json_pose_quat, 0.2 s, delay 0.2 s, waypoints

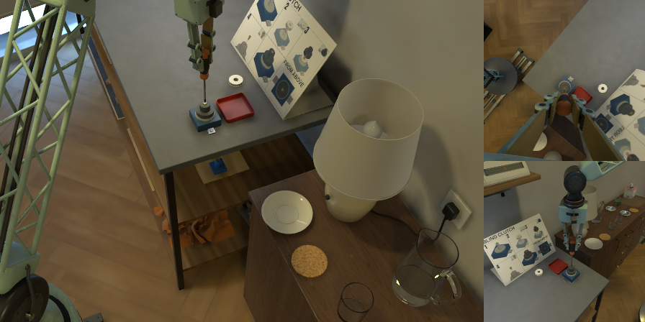R 644 567 258, 1 -2 -100, 83 56 0, 32. Camera 251 -539 1266, 27 56 -78, 92 -39 4
{"arm": {"position": [0.644, 0.567, 0.258], "rotation": [0.011, 0.467, 0.884, -0.006], "gripper": 0.032}}

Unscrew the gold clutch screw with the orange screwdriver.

{"arm": {"position": [0.646, 0.568, 0.258], "rotation": [0.010, 0.692, 0.721, -0.007], "gripper": 0.000}}
